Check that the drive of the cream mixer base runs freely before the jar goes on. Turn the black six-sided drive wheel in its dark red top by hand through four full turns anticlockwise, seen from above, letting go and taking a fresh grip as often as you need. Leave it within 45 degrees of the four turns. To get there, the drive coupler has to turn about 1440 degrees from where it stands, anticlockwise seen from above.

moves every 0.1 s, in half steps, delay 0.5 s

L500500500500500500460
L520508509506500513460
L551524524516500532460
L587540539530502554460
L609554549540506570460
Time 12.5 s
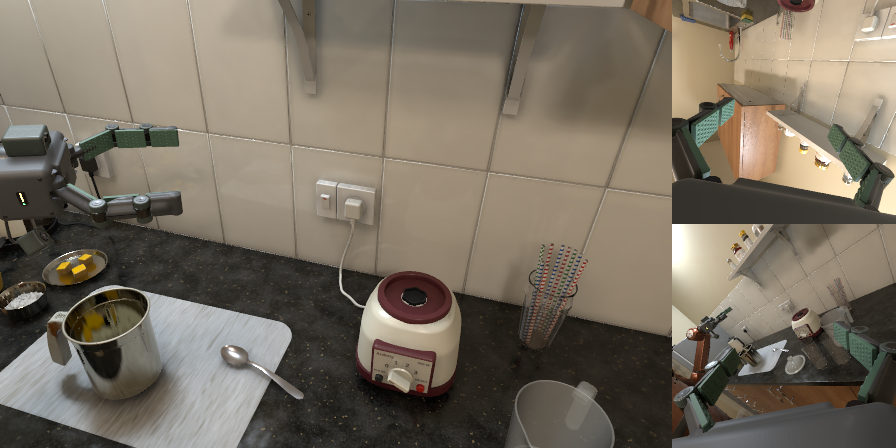C532 R563584241480507598592536516138e531623116 L458558371595507529472488595138e357614302

L625562551548512579460
L634570547553518580460
L640576541560526576460
L644580536566532570468
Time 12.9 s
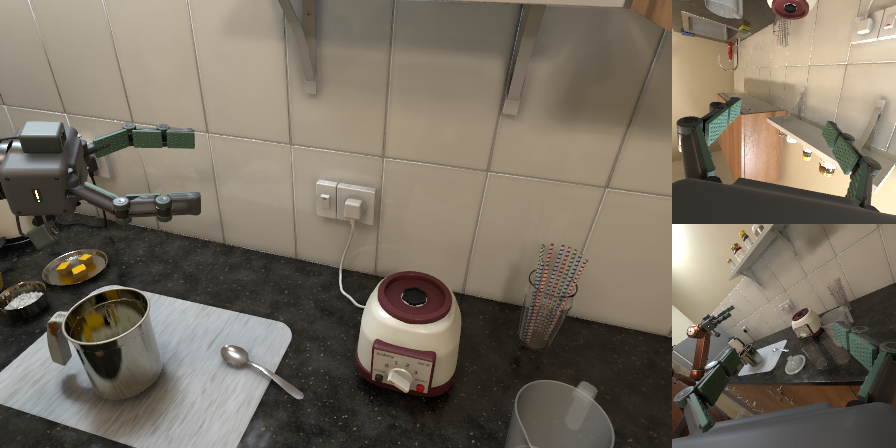C532 R562584240480507598592536516138e531623116 L463560373594515530474480594120e356610305

L633578526565538561500e593342597
L614572519557540552500
L599564513548540545500
L575552509535534537500
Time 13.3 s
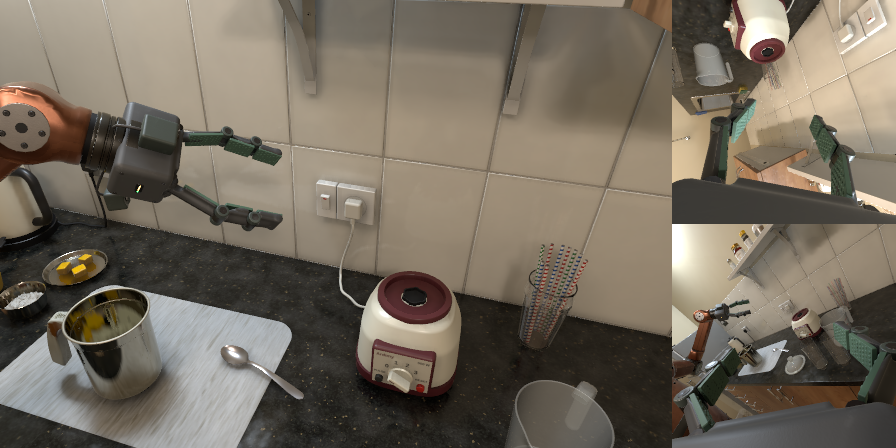C532 R562584241481507598592536516138e531623116 L485571381583547532498447585084e358585329

L549534509522526526500
L526522507512518519500e546434509
L518516505507514515500e534486512
R497498499 L518516505507512515500e531526518
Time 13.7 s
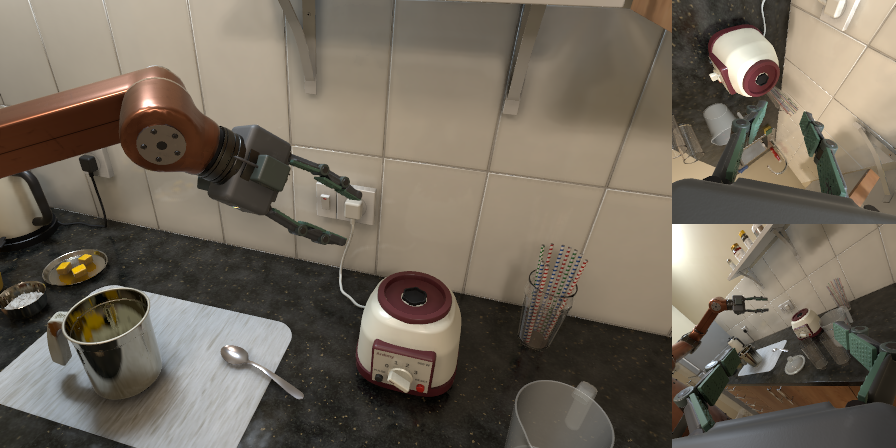C532 R563584241481507598592536516138e530623116 L507584386570562535537426557057e374558347

L524516504507514515500
L525518503507514515500
L524516501508514516500
L522516500506514517500
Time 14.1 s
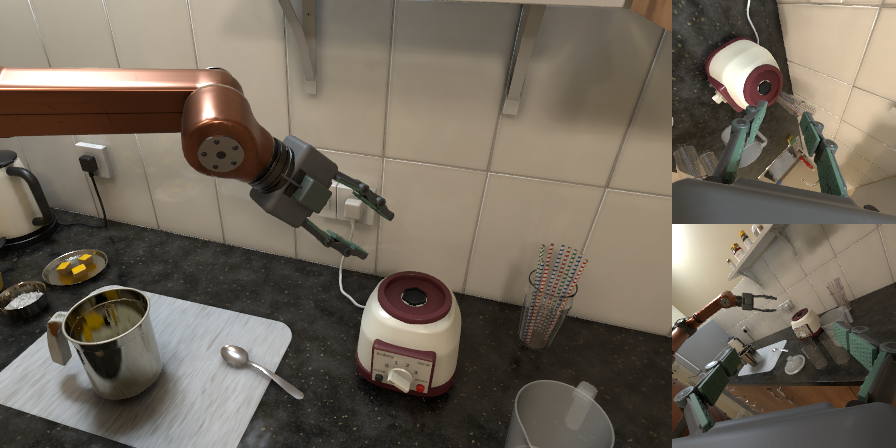C532 R563584241481507598592536516138e530623116 L516590387565568534555427540057e387537352

L522516500506514517500
L528524506505518523500
L540536510505530537500
L551546513503540550500
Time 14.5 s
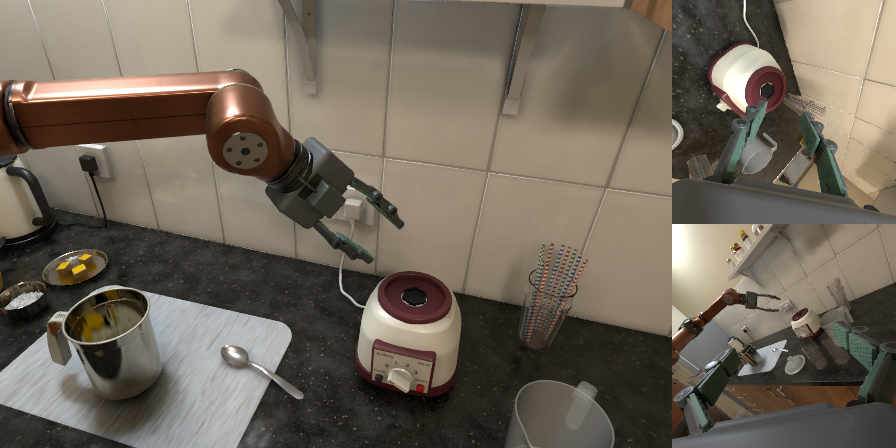C532 R563584241481507598592536516138e531624116 L520594388561573531566431531057e392543355

L559554514498548560500
L560556519493552566500
L555554519488556570500
L548548519485552562500
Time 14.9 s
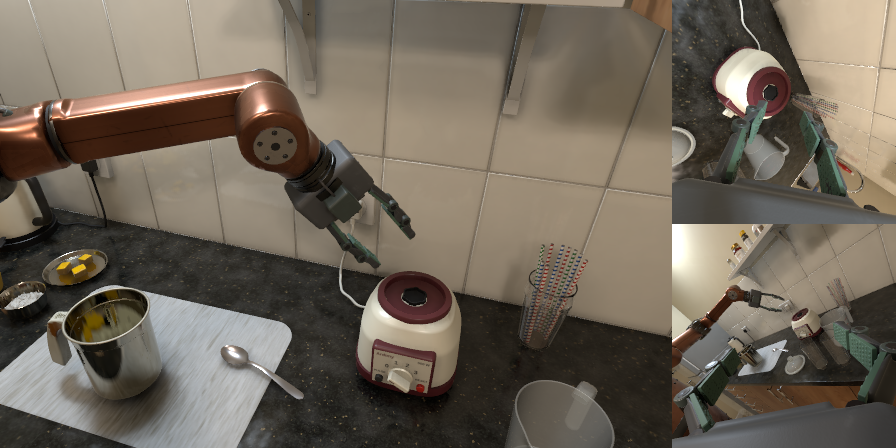C532 R563584241481507598592536516138e531623116 L523597388556578529574437523057e400551359

L540542517484546553500
L526530514488532536500
hold
L502504506500504507500
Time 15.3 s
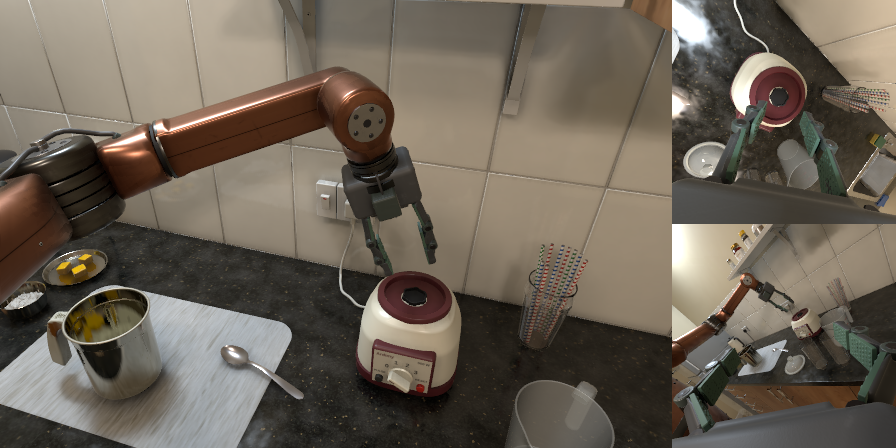C532 R563584241481507598592536516138e531623116 L532606392534593516594466501057e427561362

hold
hold
L498502501
L497512502
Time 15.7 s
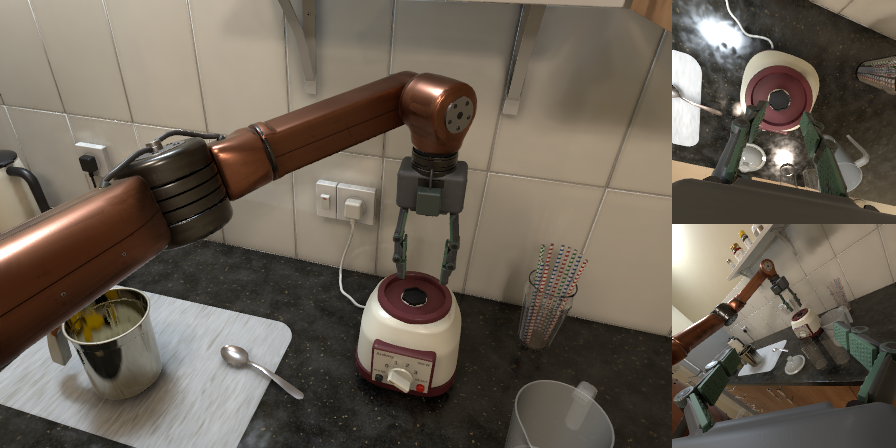C532 R563584241481507598592536516138e531624116 L541614394501600500596499473057e460559357

L490522504
L487538506499498498500
L490550506
L493552504
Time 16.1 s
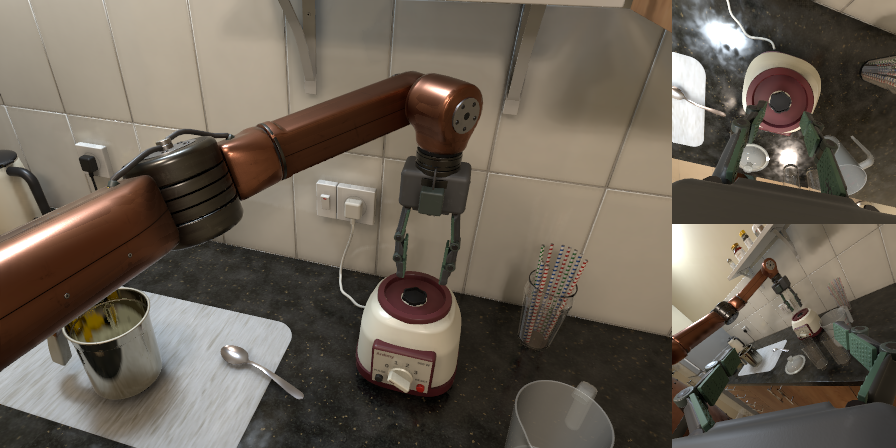C532 R562584241480507598592536516138e531624116 L540614395500600500596500472057e464558356

L498546501500498500500
L499528498
L499512498
hold
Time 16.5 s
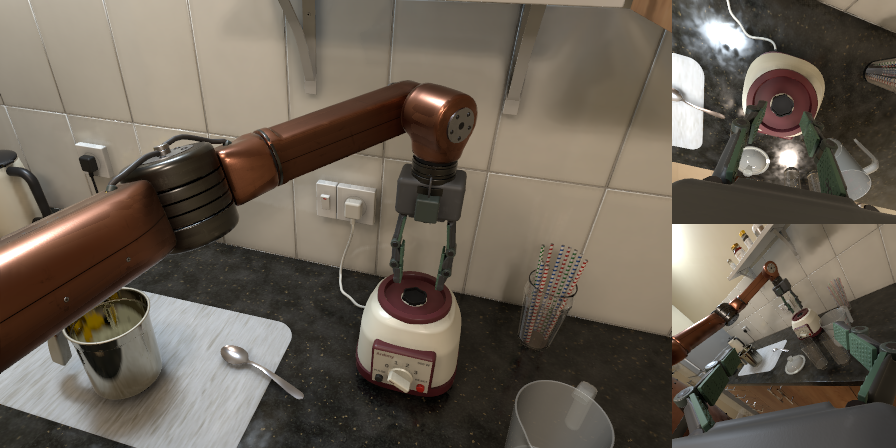C532 R563584241480507598592536516138e531624116 L539618396500600500596500473057e462560356

hold
hold
L500500500500500500479
hold
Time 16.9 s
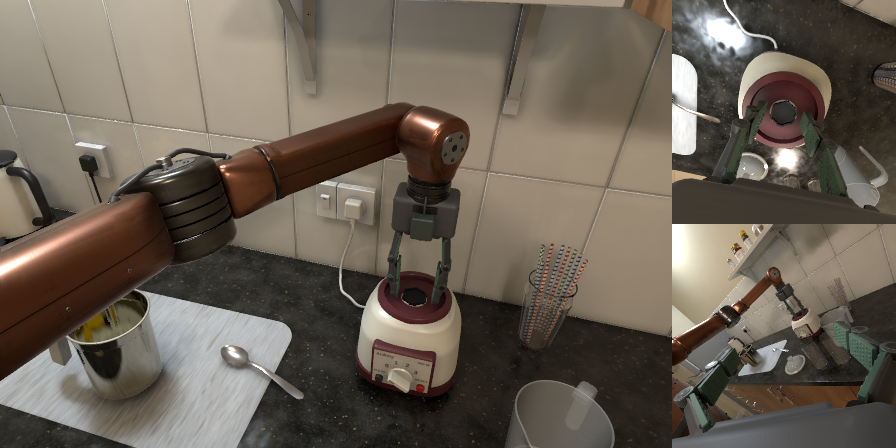C532 R563584241480507598592536516138e531624116 L538626396500600500596500474057e461564356

hold
hold
hold
hold
hold
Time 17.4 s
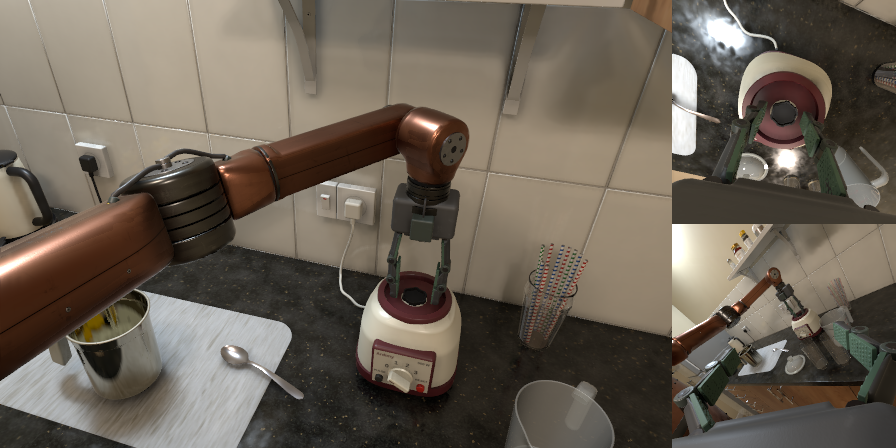C532 R563584241480507598592536516138e531624116 L538626396500600500596500474057e461564356

hold
L500498500500500500492
hold
L500498500500492500500
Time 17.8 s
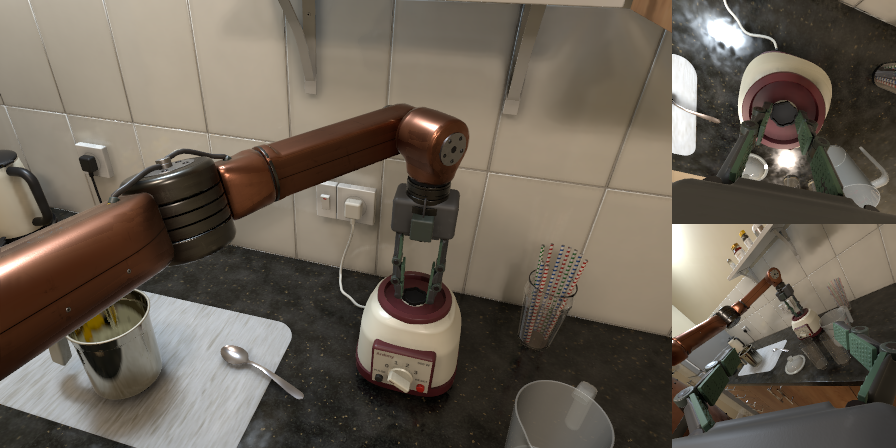C532 R563584241480507598592536516138e531624116 L538626396500600500596500474040e461564356

L500498500500454500500
L500498500500408500500
L500498500500374500500
L500498500500362500500
L500498500500362500500e503510498
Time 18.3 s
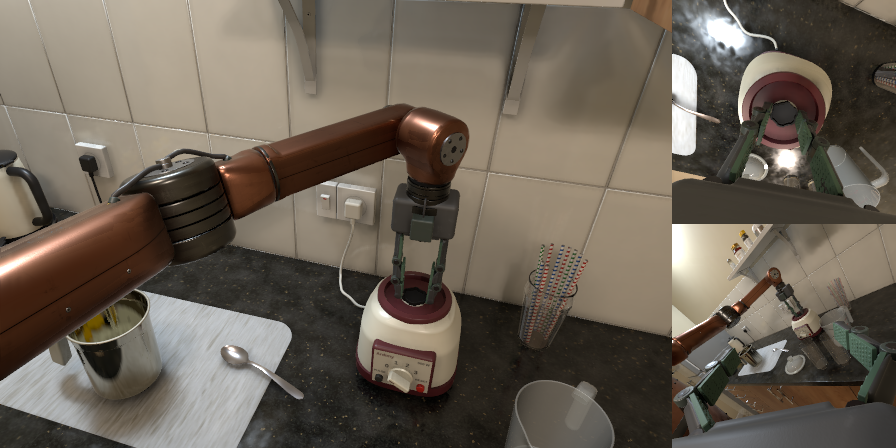C532 R563584241480507598592536516138e531624116 L538626396500600500596500474040e461564356

L500498500500362500500
L502498499500362500500
L502498499500360500500
L502498499500360500500
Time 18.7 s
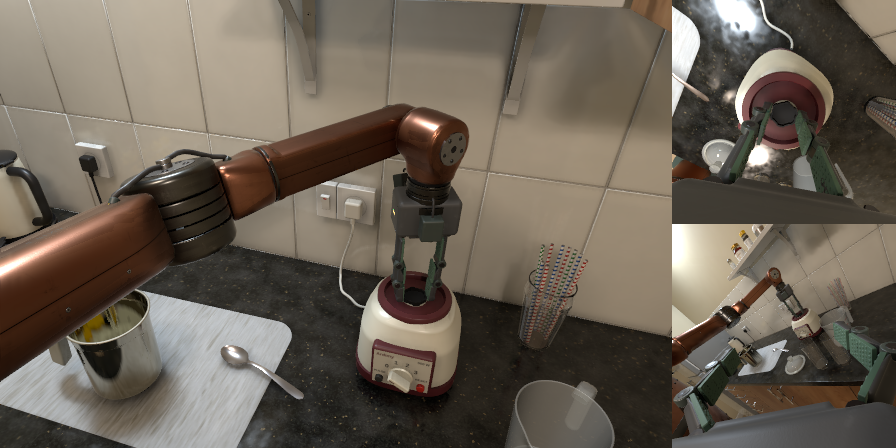C532 R563584241480507598592536516138e531624116 L538626396500600500600500506040e461564356

L503498501500360500500
L501498502500360500500
L501498502502360499500
L501498502502362499500
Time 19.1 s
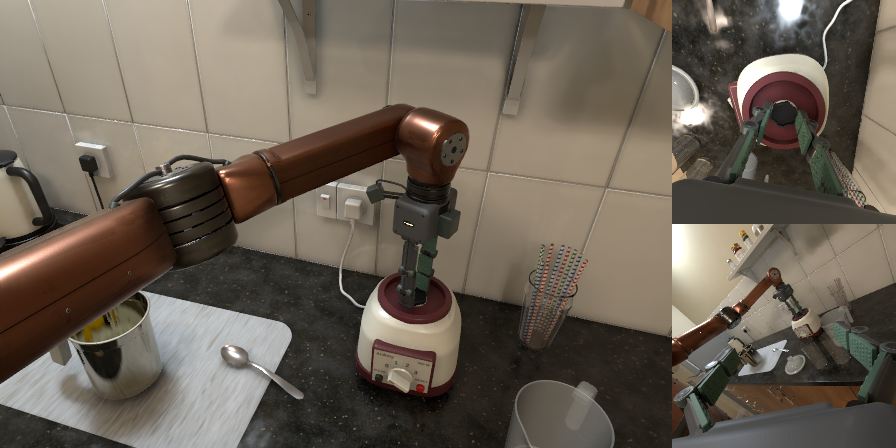C532 R563584241480507598592536516138e531623116 L538626396500600500554500584040e462566356

L501498502502362499500e499512498
L501498502502362499500
L501498502502360499500
L501498502500360500500
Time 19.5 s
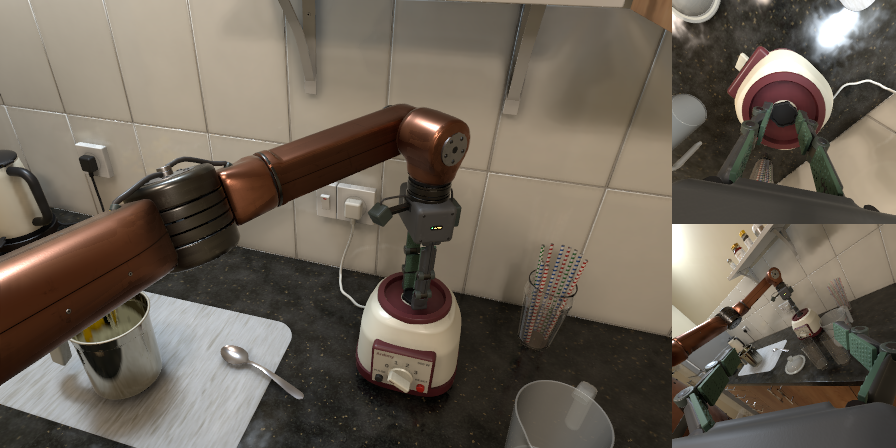C532 R562584241480507598592536516138e531623116 L538626396499600500473500596040e462566355

L501498502501360502500
L501498502501360502500
L499498503501362502500
L499498503500362500500
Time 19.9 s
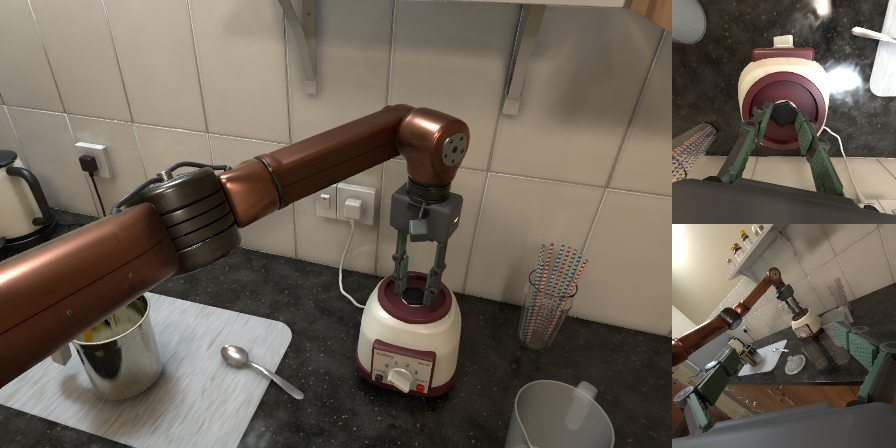C532 R563584241480507598592536516138e531623116 L538626396500600499411500545040e462568355

L499498503500362500500e502512496
L499498503500360500500
L498498501500368500500
L498498501500406500500
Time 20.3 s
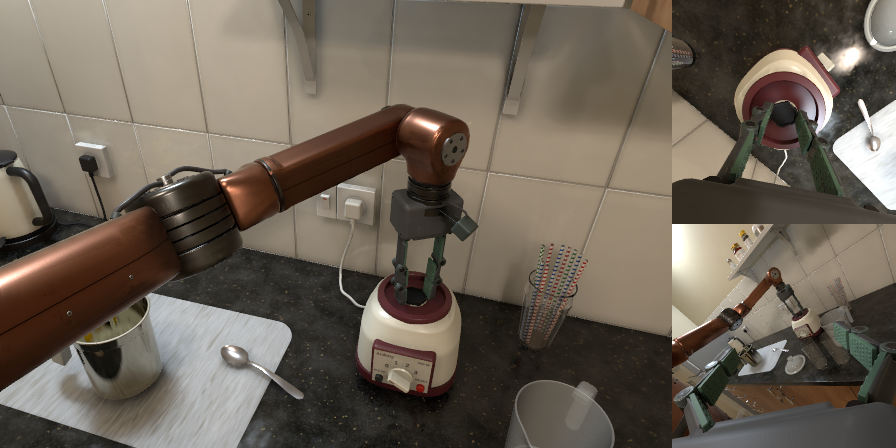C532 R562584241480507598592536516138e531623116 L538626396500600500407500463040e462569355

hold
hold
hold
hold
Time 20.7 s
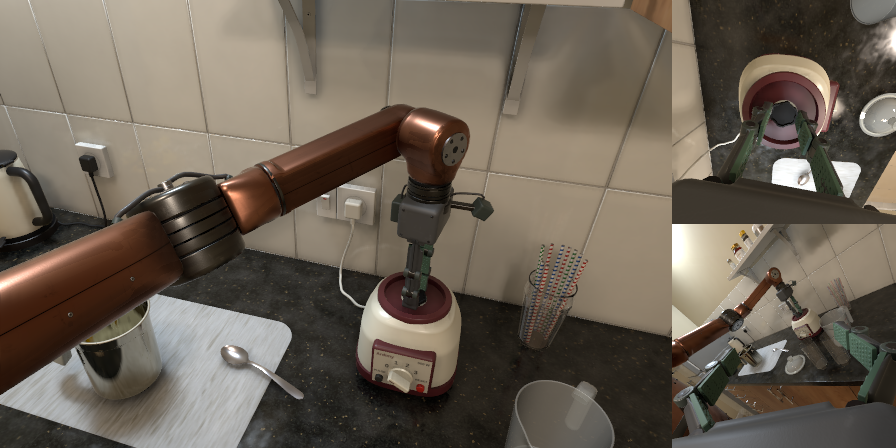C532 R563584241480507598592536516138e531623116 L539626396500600500465500406040e463570354

hold
L498498501500500500513
hold
hold
